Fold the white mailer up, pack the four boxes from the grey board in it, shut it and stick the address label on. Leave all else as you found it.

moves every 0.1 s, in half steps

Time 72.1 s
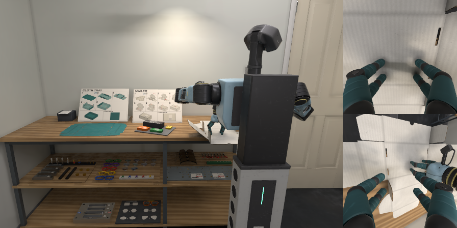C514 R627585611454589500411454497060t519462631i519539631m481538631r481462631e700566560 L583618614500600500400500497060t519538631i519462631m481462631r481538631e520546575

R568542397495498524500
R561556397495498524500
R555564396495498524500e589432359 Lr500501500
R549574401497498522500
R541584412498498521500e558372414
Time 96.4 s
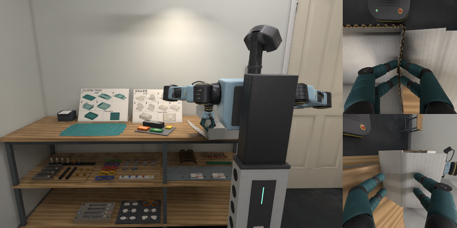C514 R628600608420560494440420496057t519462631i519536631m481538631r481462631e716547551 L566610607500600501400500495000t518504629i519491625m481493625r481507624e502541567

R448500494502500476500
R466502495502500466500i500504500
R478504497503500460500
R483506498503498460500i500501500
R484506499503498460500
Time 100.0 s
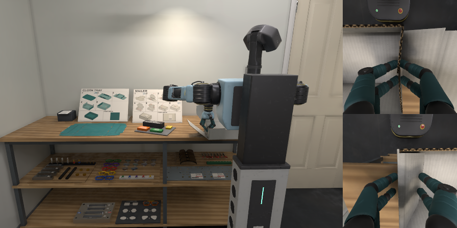C514 R624610608500600500400500493039t519490632i519546631m481546631r481484631e691535577 L566610607500600501400500495000t518504629i519490625m481493625r481507624e502541567

Rt500506499m500499500r500505500
Rt500501499r500505500
Rm500499500r500505500
Rm500499500r500505500
Rr500505500
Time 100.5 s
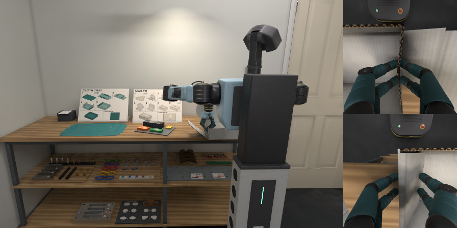C514 R624610608500600500400500493039t519491631i519546631m481547631r481491631e691535577 L566610607500600501400500495000t518504629i519490625m481493625r481507624e502541567

Rr500505500
Rt500509496i500482500m500482500r500514493
Rt500520489i500463494m500463494r500528481
Rt500527482i500449485m500449485r500539467
R496500498t500522485i500460487m500460487r500534471
Rt500519487i500467488m500467489r500531474
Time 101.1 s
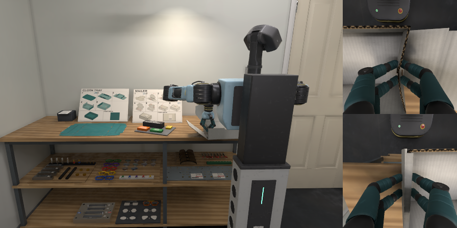C514 R625611608499600500400499494002t519503624i519522629m481522629r481504625e691535577 L566610607500600501400500495000t518504629i519490625m481494624r481507625e502541567

Rt500518490i500472487m500472487r500529477 Lt501500500
Rt500518491i500471487 Lt501501500
Rr500529477
Rr500529476 Lt501496497i500512493
Lt501490496i500510494
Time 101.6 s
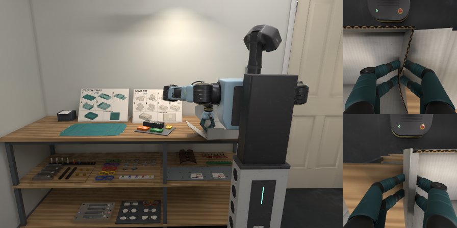C514 R625611608500600500400500494002t519505626i519524630m481524629r481505627e691535577 L566610607500600501400500495000t519509631i519495623m481494624r481507625e502542567

Lt500486494i500509495m500514492
Ri500469485m500470486
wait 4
Rt500516489r500528477
hold
hold
hold
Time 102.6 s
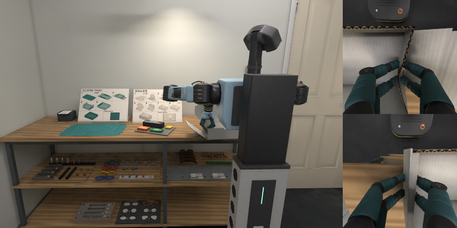C514 R624611608500600500400500494002t519505626i519524630m481524630r481505627e691535577 L566610607500600501400500495000t519507630i519493624m481494624r481507625e502542567

hold
Rt500515490i500468484m500469485r500527477
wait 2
Rt500510494i500479492m500479492r500520485
Rt500487506i500495501m500496501r500495503
Rt500442509i500535503m500535503r500445509
Rt500413495i500557493m500557493r500417497
Rt500421485i500566483m500561487r500415487
Rt500454480m500544481
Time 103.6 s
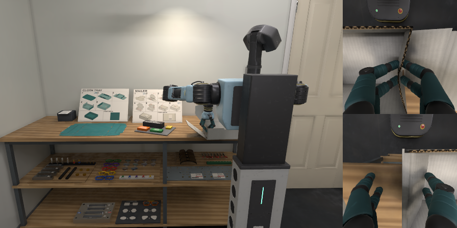C514 R624611608500600500400500494112t519428629i519570629m481569629r481439633e691535577 L566610607500600501400500495000t518506630i519493624m481494624r481507625e502542567

Rt500481487i500525483m500525483r500471483
Rt500489491i500510491r500484487
hold
R499504498
R490520497
